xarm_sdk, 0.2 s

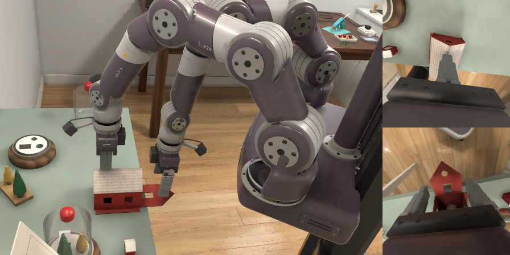R 348 46 60, 5 4 -100, -56 83 1, 82. L 476 133 127, 1 0 -100, 56 -83 0, 0. Base. Camera 77 770 800, 23 -79 -57, -92 -37 15
right.set_servo_cartesian([348.1, 45.6, 60.0, 179.6, 3.6, -145.7])
right.set_gripper_position(741)
left.set_servo_cartesian([476.3, 133.0, 127.0, 179.7, -0.2, 33.7])
left.set_gripper_position(0)
base.move(0.0, 0.0, 0.0)

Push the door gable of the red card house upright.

right.set_servo_cartesian([345.6, 42.7, 42.2, 180.0, 0.9, -145.7])
right.set_gripper_position(850)
left.set_servo_cartesian([475.9, 131.8, 122.0, 179.7, -0.1, 33.8])
left.set_gripper_position(2)
base.move(0.0, 0.2, 0.0)
